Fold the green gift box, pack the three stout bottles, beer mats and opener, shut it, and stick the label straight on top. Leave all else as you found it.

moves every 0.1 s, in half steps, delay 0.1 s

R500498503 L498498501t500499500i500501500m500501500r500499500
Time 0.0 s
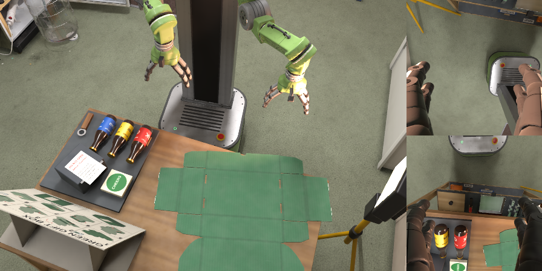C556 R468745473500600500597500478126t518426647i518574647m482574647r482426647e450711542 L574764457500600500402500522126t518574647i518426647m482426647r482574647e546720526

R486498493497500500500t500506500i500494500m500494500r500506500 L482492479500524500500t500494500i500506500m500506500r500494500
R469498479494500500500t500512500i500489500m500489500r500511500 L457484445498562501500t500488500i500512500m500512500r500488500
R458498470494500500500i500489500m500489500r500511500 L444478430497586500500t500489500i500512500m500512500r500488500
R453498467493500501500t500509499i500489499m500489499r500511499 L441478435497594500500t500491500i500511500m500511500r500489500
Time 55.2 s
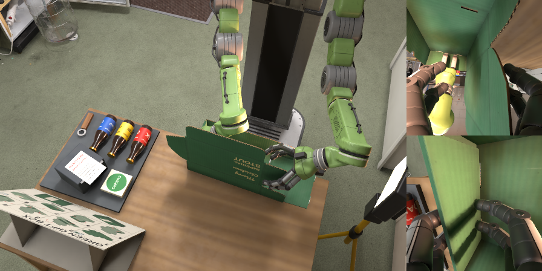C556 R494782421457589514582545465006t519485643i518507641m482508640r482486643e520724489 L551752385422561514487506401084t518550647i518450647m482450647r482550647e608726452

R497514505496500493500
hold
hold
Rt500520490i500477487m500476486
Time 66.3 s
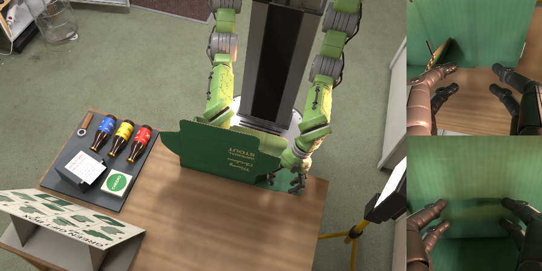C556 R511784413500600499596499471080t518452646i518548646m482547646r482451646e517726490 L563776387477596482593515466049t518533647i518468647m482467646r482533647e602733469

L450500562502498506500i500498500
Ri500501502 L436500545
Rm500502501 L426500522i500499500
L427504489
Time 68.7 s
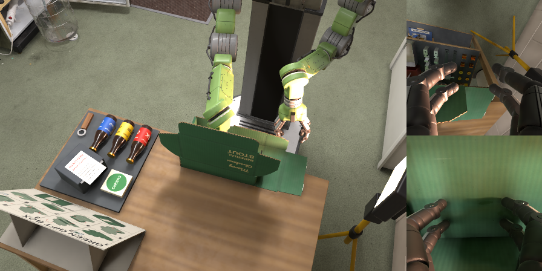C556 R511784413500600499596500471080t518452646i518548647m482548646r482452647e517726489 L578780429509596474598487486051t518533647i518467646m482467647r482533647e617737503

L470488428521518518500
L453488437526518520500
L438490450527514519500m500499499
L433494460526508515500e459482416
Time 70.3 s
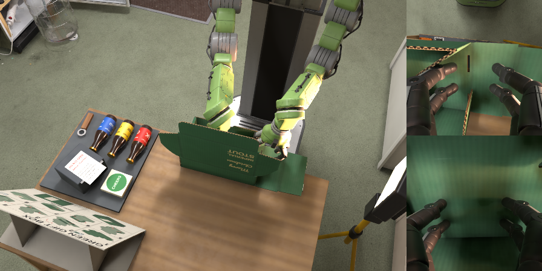C556 R510784413500600499596500471080t518452646i518548646m482548646r482452647e517726490 L556777414486599503595515472051t518533647i518467646m482467646r482533647e601731478

L516498497
L502502499499500498500
Rr500502501 L497502500
hold
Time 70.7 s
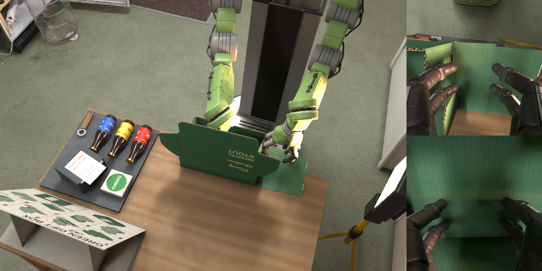C556 R511784413500600499596500471080t518452646i518548646m482548646r482452647e517726490 L563777413486599503595514471051t518533647i518467646m482467646r482533647e604732479

hold
hold
L531502518482488492500
L564504540466474485500
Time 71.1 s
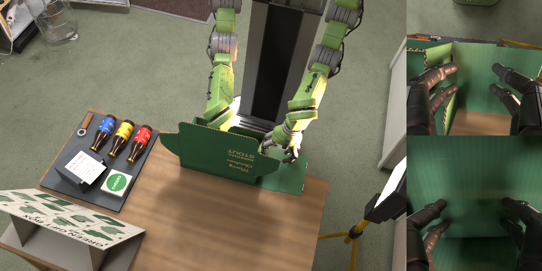C556 R511784413500600499596500471080t518452646i518548646m482548646r482452647e517726490 L562777413486599502595514471050t518533647i518467646m482467646r482533647e604732479

Rr500502501 L579504551457468484500
L577504549456468483500
L572520543456468483500
L564538537454468484500
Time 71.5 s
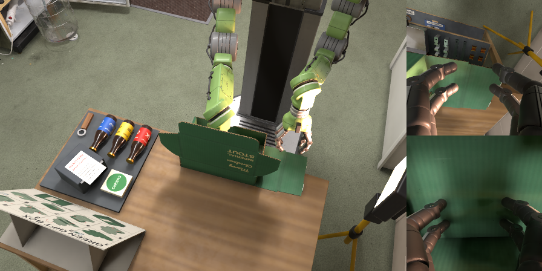C556 R511784413500600499596500471080t518452646i518548646m482548646r482452647e517726489 L580778423502595469600496494051t518533647i518467646m482467646r482533647e620737508

L554556532451470487500
L546572529450474488500
L532582515453478488500
L514584498460482490500
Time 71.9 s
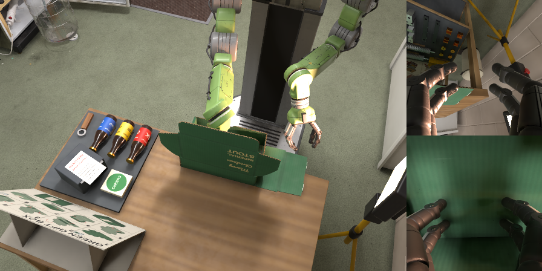C556 R511784413500600499596500471080t518452646i518548646m482548646r482452646e517726489 L591788429519581444598488516051t518533647i518467646m482467646r482533647e633736518

L497570476473490494500
L487548461487496498500
L483522453
L486498457
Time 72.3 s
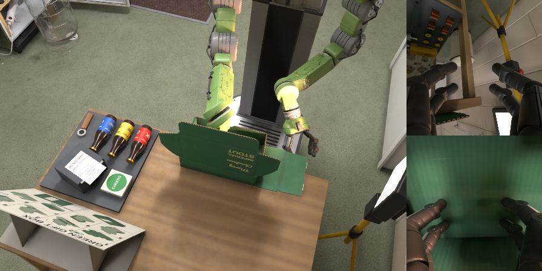C556 R511784413500600499596500471080t518452646i518548646m482548646r482452646e517726490 L591803423529566431595488528051t518533647i518467646m482467646r482533647e630740512

L499466472501502502500
L511436488503502503500t500499500r500499500
L513420499511506501500i500501500m500501501
Ri500502502 L506416500521510497500t500497500i500503500m500502501r500498500
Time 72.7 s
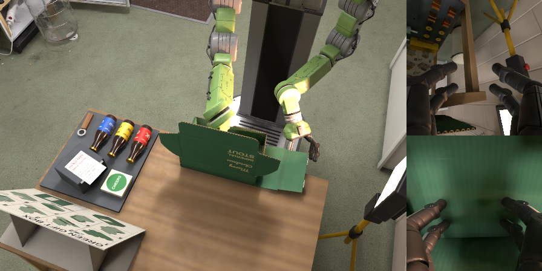C556 R511784413500600499596500471080t518452646i518548646m482548646r482452646e517726490 L592796419527567431596488527050t518533647i518467646m482467646r482533647e629739513

L496418498527516495500t500496499i500505500m500504500r500495499
L486422496531526496500t500492498i500510498m500509498r500489498e472498492
L475426495531540502500t500490498i500514497m500513497r500485497e471500494
L466432495529550509500t500493499i500509498m500508498r500491498
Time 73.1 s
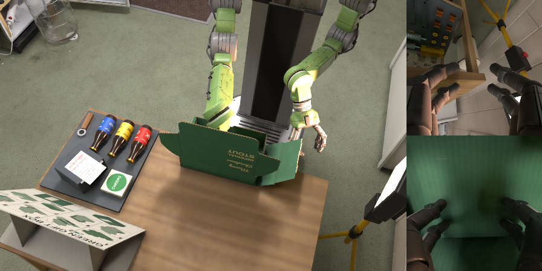C556 R511784413500600499596499471080t518452646i518548647m482548646r482452646e517726489 L591777419518580443598483507038t518527646i518473646m482473646r482526646e625737515

L459444493527552513500t500502501i500497501m500497501r500504501
L451454492527552516500t500503501i500494502m500494502r500507502
Ri500503501 L445460492527552516500t500503501i500495502m500493503r500506502
L441466487526550515500t500498501i500501501m500499502r500500501
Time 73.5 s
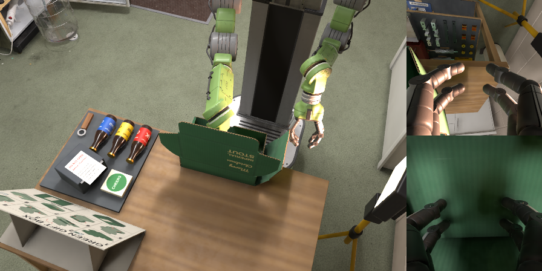C556 R511784413500600499596499471080t518452646i518548647m482548646r482452647e517726489 L583766419493589456596493471033t518525646i518476646m482476646r482524646e620736511

L435476474525538513500t500498499i500504499m500504499r500496499
L432482461525522510500t500494499i500510498m500511497r500490498
Ri500503500 L432486464521506506500t500491497i500513496m500515495r500486496
L432488474513496499500t500495499i500507498m500508498r500492498
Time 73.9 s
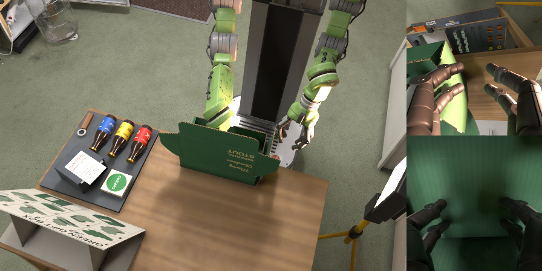C556 R511784413500600499596499471080t518452646i518548647m482548646r482452647e517726489 L569760415474594476584509446029t518523646i518478646m482478646r482522646e611733494

L432490483509490495500t500493499i500508498m500508498r500492498
L434492486508484493500t500497500i500502500m500502500r500497500
L443502486512480495500t500495499i500505499m500505499r500495499
L450510485520478499500t500498500i500502501m500501501r500498501
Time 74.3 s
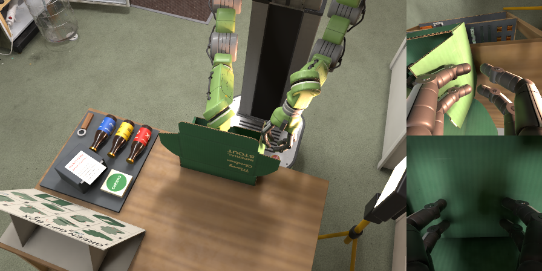C556 R510784413500600499596500471080t518452646i518548646m482548646r482452646e517726490 L554758410479596483588512455010t518514644i518488643m482490643r482511643e602728480

L459520477529480506500t500496499i500504500m500504500r500495499
L465526472533484511500t500496499i500503500m500504499r500495499
L480528480522492507500t500495499i500503499m500506498r500494498
L493524492t500496500i500502500r500495499
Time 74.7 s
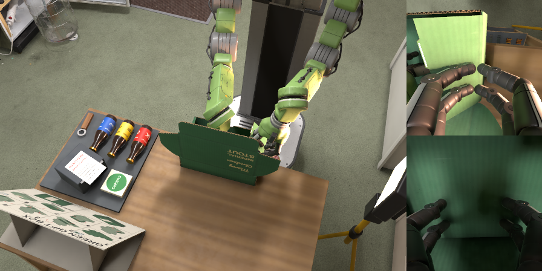C556 R510784413500600499596500471080t518452646i518548646m482548646r482452646e517726490 L546762406477597499593522469000t518511644i518495642m482493643r482507643e597724470

Ri500502501 L498526501t500505503i500487506m500490505r500508504
Ri500502502m500499501 L498526501i500484507m500489505
L500522500500500500500t500507503i500483507m500489505
Lt500509504i500484506m500492503
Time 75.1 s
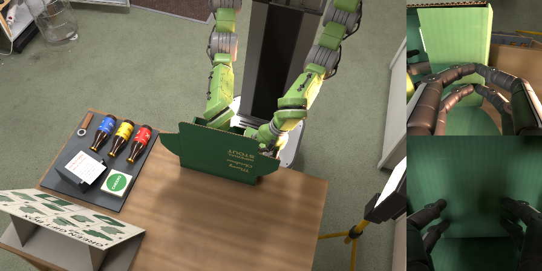C556 R511784413500600499596500471080t518452646i518548646m482548647r482452646e517726489 L545765405475597502592524471002t518508643i518490645m482487646r482510645e597724469

Lt500511504i500489503m500499500r500506502
L501516502t500512505i500493502r500507502
Lt500514506i500497501m500502499r500508503
Lt500514506i500501500r500508503
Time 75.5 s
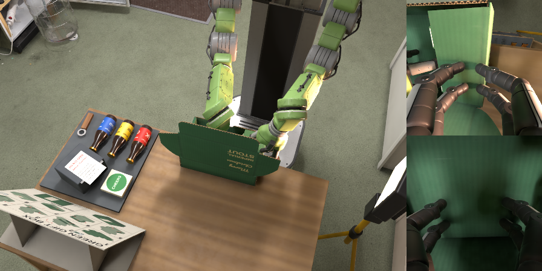C556 R510784413500600499596499471080t518452646i518548647m482548647r482452646e517726490 L545765405475597502592525471016t519509644i518477649m482484647r482512645e597724469

Rm500499500 Lt500515506i500504499r500508503
Ri500502501 Lt500516506i500507498r500508503
Lt500516505i500507498r500508502
Rm500499499
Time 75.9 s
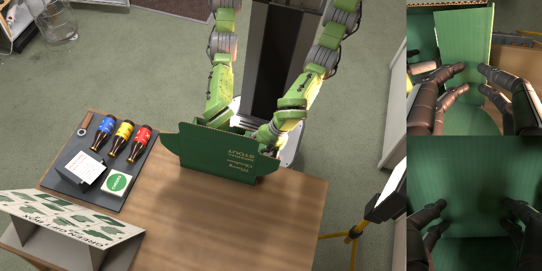C556 R510784413500600499596499471080t518452646i518548647m482548647r482452646e517726489 L545765405475597502593524471016t519512645i518480648m482485647r482515647e596724469

Lt499515505i500503499
Lr500505501
Rm500501500 L504518502499500496500t499518504i500498500m500498500r500507501
L506510500492500478500i500498500
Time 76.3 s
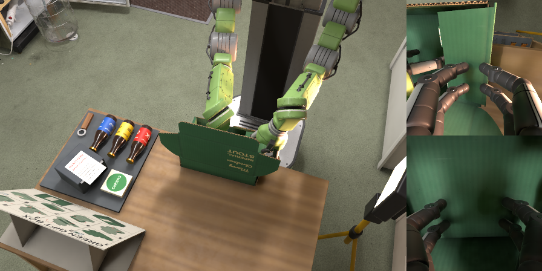C556 R510784413500600499596499471080t518452646i518548647m482547646r482452646e517726489 L545764405475597502593524471014t519514646i518484647m482485647r482517647e596724468

L506500500487498464500t499518503i500497500m500497500r500506500
L503498500489498469500t500513501i500496499m500496500r500501499
L502496499491500481500t500503499i500494500m500495500
Ri500502500 L504498499494500487500t501493498i500492500m500495500
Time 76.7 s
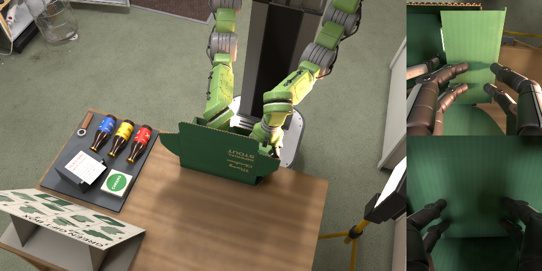C556 R510784413500600499596499471080t518452646i518548647m482548646r482452646e517726490 L547764405496600496596503471035t518534649i518482646m482481647r482523647e592721468

L504500499496500490500t500492498i500490501m500494500r500503500
L502502499496500490500i500491501
Rr500501502 L502502499496500490500t500499499i500490501m500496500r500504500
Ri500501501 L502502499498500489500t500501499i500491500m500496500r500504499
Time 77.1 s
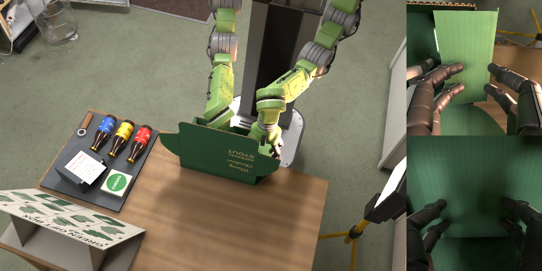C556 R510784413500600499596500471080t518452646i518548646m482548646r482452646e517726490 L548763405504600493596494471036t518526647i518474646m482475647r482525647e590721468

L502502499
Re500504503 L502510499505500514500i500495500r500502500e515518502
L503518497510500536500t500501500
L503520497514502546500i500499501
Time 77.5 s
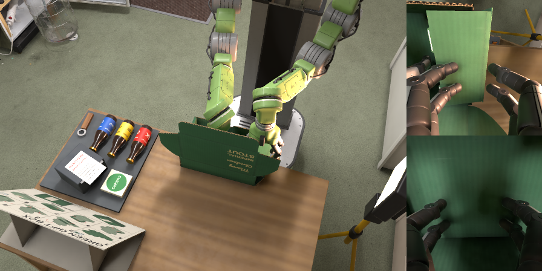C556 R510784413499600499596500471080t518452646i518549646m482548646r482452647e517725490 L548765405500600495596499471044t518527646i518468646m482472647r482528646e593723469

L502520499513502542500i500500501
Ri500501502 L497524503504500517500i500501501
Rm500501501r500501501 L491532508496498495500m500501500r500499500
L489538509491500481500i500504501
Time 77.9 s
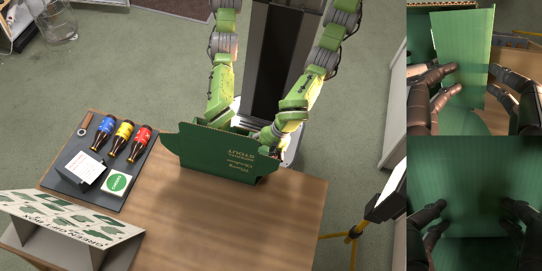C556 R511784413499600499596500471079t518452646i518548646m482548646r482451647e517725490 L547768405478598500593521471045t518529647i518467646m482472647r482529647e597726470

L492548509490500474500i500504501m500502500
Rm500499500 L494550505488498468500i500505500
L496538501487498469500t500494499i500508498m500509498r500491498
Rm500498499 L498520501491500481500r500490498
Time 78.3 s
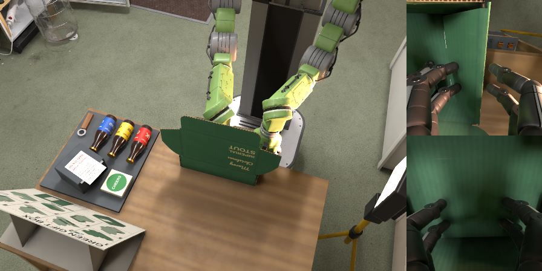C556 R510784413500600499596500471080t518452646i518548647m482549647r482452647e517725490 L546776407497600493596501472042t518528647i518470647m482472647r482528647e593728472

Lt500493498i500507498m500508498r500490497
Ri500501501 L503504497t500495499i500506499m500507499r500493499
Rm500501500 L505502496499500498500t500496499m500507499r500495499
L506500498
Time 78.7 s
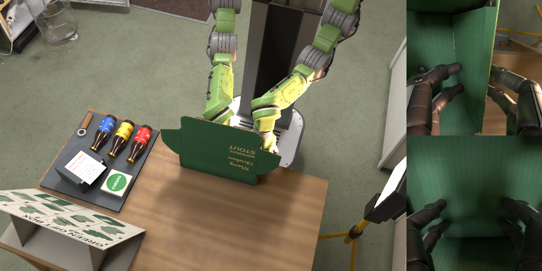C556 R510784413500600499596500471080t518452646i518548647m482547646r482452647e517725490 L546778407502600491596495471030t518521645i518475645m482477645r482519645e592728472

L504498499t500498500i500505499m500507498r500496499
L505498496t500496499i500508498m500510497r500493498
Rr500500501 L505498496t500495499i500509498m500511497r500492498
L506498498t500494499i500510498m500513497r500491498
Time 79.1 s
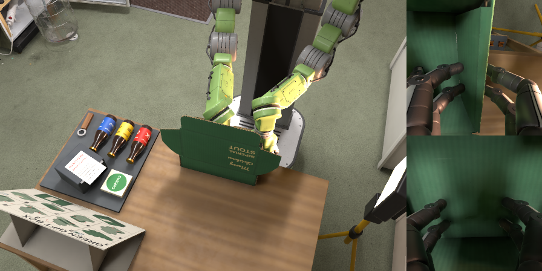C556 R510784413500600499596500471080t518452646i518548647m482548646r482452647e517725490 L547777406503599490596495472022t518517644i518478645m482480645r482515644e592728472

Ri500501500 L506496498499500498500t500495499i500511497m500513496r500491497
L506496498t500495499i500512496m500515495r500490496
Rr500499500 L507496496i500514495m500517494r500489495
Ri500500501 L509496495500500497500t500495498i500516495m500518494r500488495
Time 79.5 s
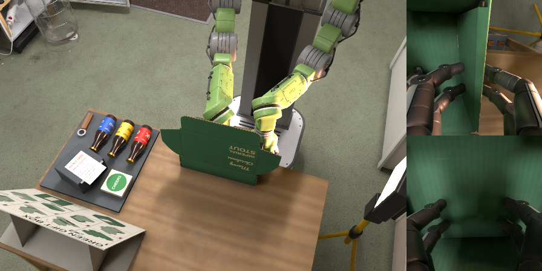C556 R510784413500600499596500471081t518452646i518549646m482548646r482453646e517725490 L547777406503599490596494472018t518513644i518479645m482480646r482513645e593728472

Lt500495498i500517494m500520493r500488495
Rr500498501 Lt500494497i500518493m500521492r500486494
Ri500498501 L506496498t500493497i500519493m500522491r500485493
Lt500492496i500520492m500523490r500484492
Rm500498501r500497502 Li500522491m500524489r500483491
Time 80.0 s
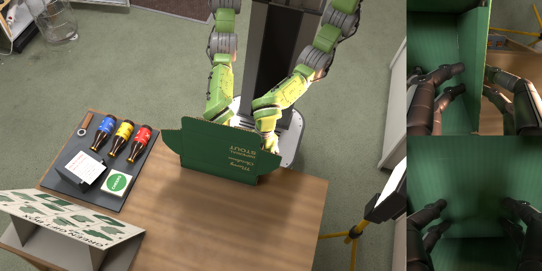C556 R510784413500600499596499471082t518452646i518550646m482549646r482453646e517725490 L548777406504599490596493472017t518512644i518479645m482480646r482512644e592728472

Ri500497502 L507494496500500500500t500491496i500523491m500525489r500482491
L509492495502500509500t500490495i500524490m500526488r500481490
Rr500496502 L509490495505502514500t500489495i500525489m500528487r500480489
Ri500496501 L510486494504502517500i500525489m500528487r500479489
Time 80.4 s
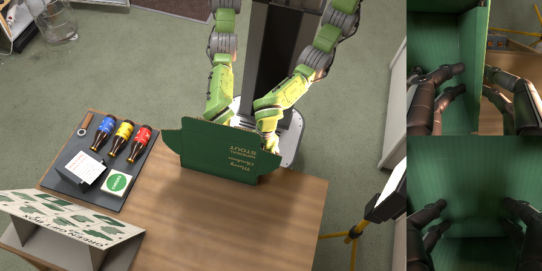C556 R511784412500600499596499471082t518452646i518550647m482549647r482453646e517725490 L548777406499600491596498471015t518511643i518481645m482482645r482511644e594728472

Rm500498500 L508484493504502517500t500489495i500524489m500527487r500479489
Ri500496501 L506480492504500517500t500490495r500480489
Rr500496501 L503480492503500516500t500487494i500523489m500527486r500476487
L503480495501500510500t500486494i500524488m500529485r500476487
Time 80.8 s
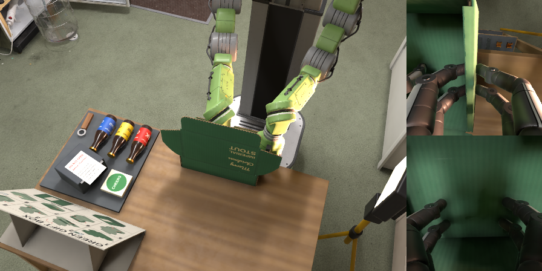C556 R511784412500600499596499471081t518452646i518549647m482548647r482453647e517725490 L549776406487599496595511471004t518508642i518487643m482487644r482507642e597729472

L503482495t500486493i500526486m500530483r500475486
Ri500496501 Lt500485492i500527485m500532481r500475485
Rr500496501 Li500529483m500534479r500474483
Rm500499500r500495501 Lt500484491i500530482m500535478r500473483
Lt500484490i500531481m500535477r500472481
R498522510t500497500i500498501m500502500r500492501 L500486494497500500500i500530482m500535478r500472482
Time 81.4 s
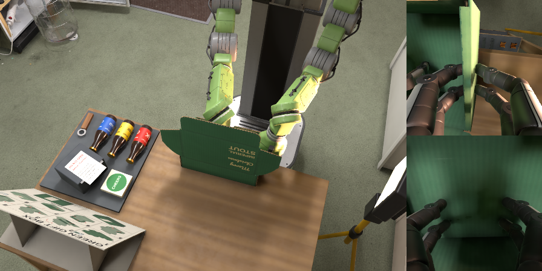C556 R511784412501600499596499470081t518452646i518549647m482548647r482453647e517725490 L549776405485599496595513471003t518506643i518487644m482487645r482506643e598729472

R498492510i500499501 L499494496495500486500t500487493i500525486m500530482r500477486
R496460511502498499500t500503500i500495500m500497500r500501500 L497502497491498471500t500490495i500522489m500526486r500481490
R494430511488500489500t500510500i500491500m500490500r500508499 L494510502488498465500t500492496i500518491m500523488r500484492
R489424520479500479500t500513500i500489499m500488500r500508499 L494516505490498464500t500492496i500515493m500521489r500485492
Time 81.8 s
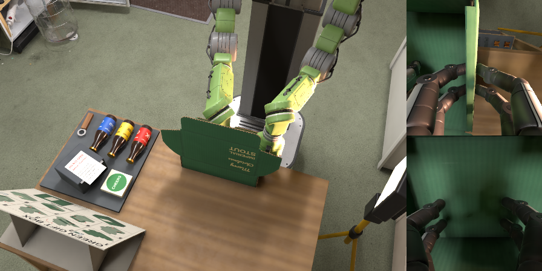C556 R510778413502600498596498471078t518452647i518546647m482548647r482449647e516725492 L549777404499600492596499471004t518508643i518488644m482488644r482507644e593728471

R478428530476500478500i500495500m500495500r500510500 L495520507491498465500t500493497i500512495m500519492r500485493
R465436536480500486500t500504500i500496500m500496500r500505500 L497524505492500467500i500510496m500516493r500486493
R446450547485502498500t500501500i500498500m500498500r500505500 L500526506495500470500i500507497m500514494
R440462553491502505500r500504500 L501530504495498470500t500492496i500509497m500513495
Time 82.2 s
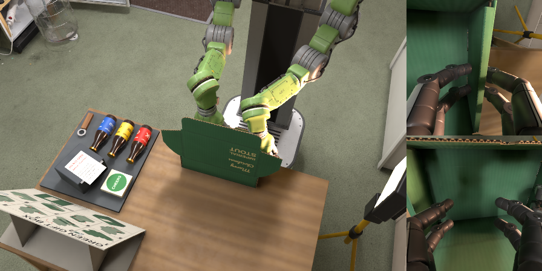C556 R504763420514597482594481473060t518463647i518539647m482539647r482459647e513726504 L548777404524596485592473473004t518511645i518490642m482490643r482510644e585725469

R461478534497500505500t500504499i500494499m500494499r500506499 L504532505495498470500r500484493
Rt500501500i500499500m500499500r500502500 L504530505495498473500m500511497
Rr500501500 L507526505498498483500i500507499
hold
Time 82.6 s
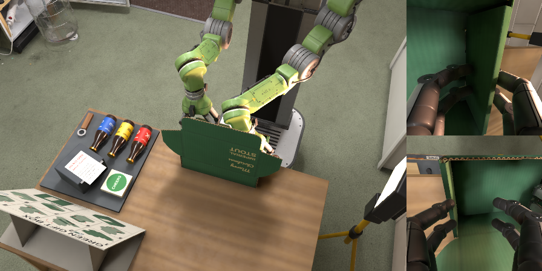C556 R497760426511597478595483473055t518465646i518535646m482535646r482463646e512726507 L548779405542589481585454476006t518514645i518492641m482492642r482513646e579723468

R503498500t500499500 L511522504502500499500i500506499
Ri500501500
hold
hold
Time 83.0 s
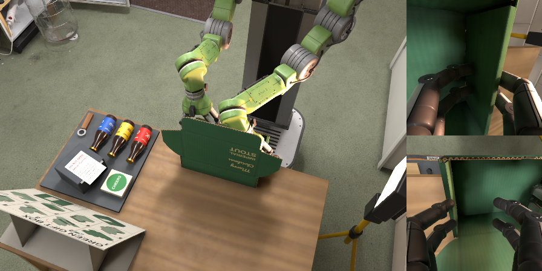C556 R497760426511597479595483473057t518463646i518537647m482537647r482463647e512726508 L548779405542589480585454475006t518514645i518492642m482492642r482514646e579723468

hold
hold
R503500497
R503500495
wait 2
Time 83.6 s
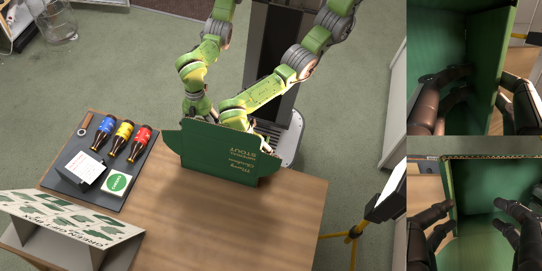C556 R497760425511597479595483473058t518463646i518537647m482537647r482463647e512726507 L548779405542589480585454475006t518514645i518492642m482492642r482514646e579723468

hold
R491496508501502502500t500501500i500499500m500499500r500501500 L511516501508500512500t500484493i500512495m500516494r500475488
R479494516504502505500 L513512499511502528500t500483492i500514493m500518492r500474486
R476492518505502506500 L514508498510502533500r500474486
R476490518507504508500r500501500 L513504499510504533500i500515493
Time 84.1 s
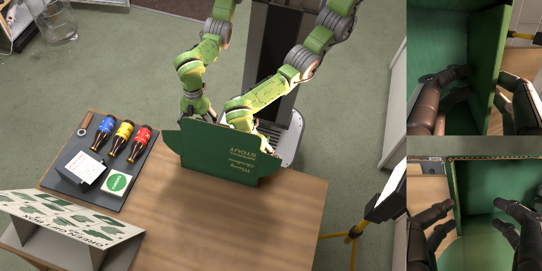C556 R495759427510597480595485472057t518464646i518536647m482536647r482463647e512726508 L548779405532593483589464473005t518512645i518492642m482492642r482512645e583725469

R475492520507504508500 L510502499512504535500m500520491r500476488
R469492522507502508500 L509500495512502532500i500517492m500521490
R449492536509502511500 L504500478507502520500
R426496552512502514500 L501500459t500488495i500519490m500523488r500479489
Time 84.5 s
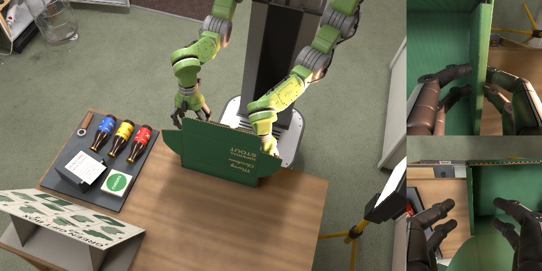C556 R487757432503599485595492469056t518464646i518536647m482536647r482464647e511723509 L549779403506599491595491469004t518510644i518490643m482490644r482510644e591727469

R414510556517500507500 L502500451
R410522558520498501500 L501500449
R412528558521500497500 L501500449
R421530553522500494500 L502500453m500524487r500480490
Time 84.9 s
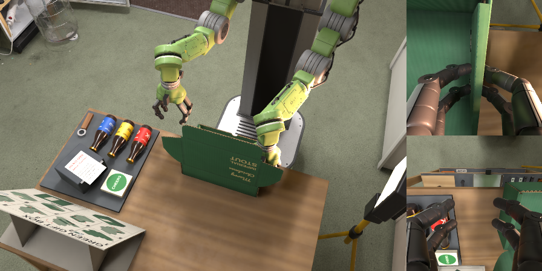C556 R468760444500600497595499469056t518464646i518536647m482536647r482464647e505719509 L549779392505600491595493468004t518510644i518490643m482490644r482510644e588723461

R452518534 L502500472
R485504513506500500500 L502500490
hold
hold
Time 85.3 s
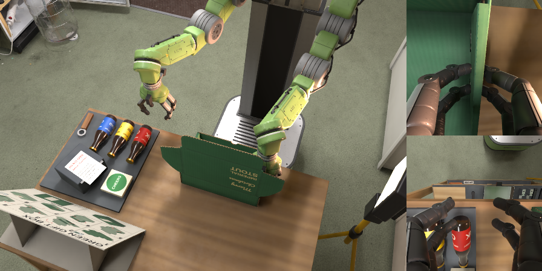C556 R459763450502600505595499469056t518464646i518536647m482536647r482464647e502718508 L549779387505599491595493468004t518510644i518490643m482490644r482510644e587722458

hold
Li500520489m500524486
L503502503
R500500503
hold
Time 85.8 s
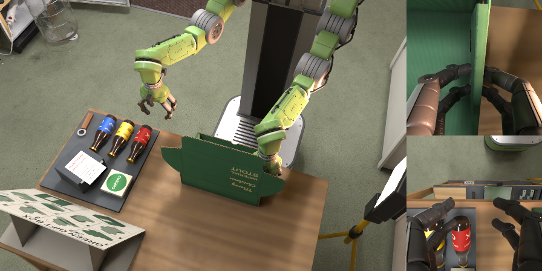C556 R459763450502600505595500469056t518464646i518536647m482536647r482464647e502718508 L549779387505599491595493468004t518510644i518490643m482490644r482510644e588722458

hold
Lt501489495m500525485r500481491
hold
L503502503 B503499500
B513496500
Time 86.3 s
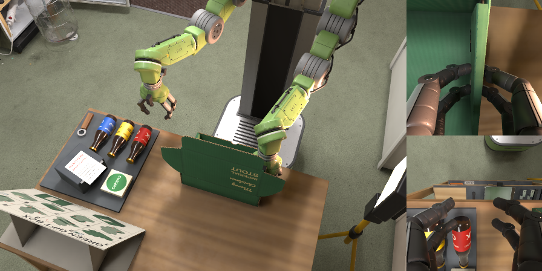C556 R459763450502600505595500469056t518464646i518536647m482536647r482464647e502718508 L549779387505599491595493468004t519510644i518490643m482490643r482510644e587722458

B526492500
B537488500
B542487500
L495502497 B540487500
